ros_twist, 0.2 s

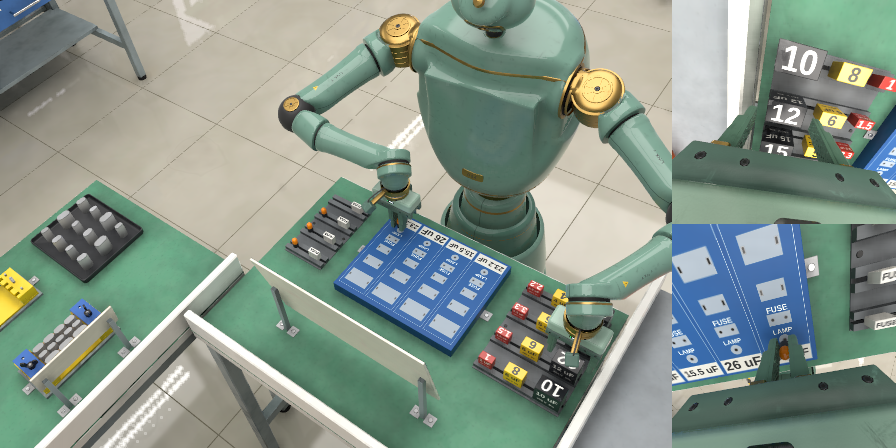R 365 -93 60, 0 1 -100, -6 -100 -1, 13. L 510 405 88, -1 0 -100, -6 -100 0, 73. Base. Camera 1229 506 1333, -47 -44 -76, -57 81 -12

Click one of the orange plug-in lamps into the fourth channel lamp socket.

right_twist: {linear: {x: 0.003, y: -0.004, z: -0.023}, angular: {x: 0.00, y: 0.00, z: 0.00}}
right_gripper: {position: 0.000}
left_twist: {linear: {x: 0.000, y: 0.000, z: 0.000}, angular: {x: 0.00, y: 0.00, z: 0.00}}
left_gripper: {position: 0.073}
cmd_vel: {linear: {x: 0.000, y: 0.000}, angular: {z: 0.00}}
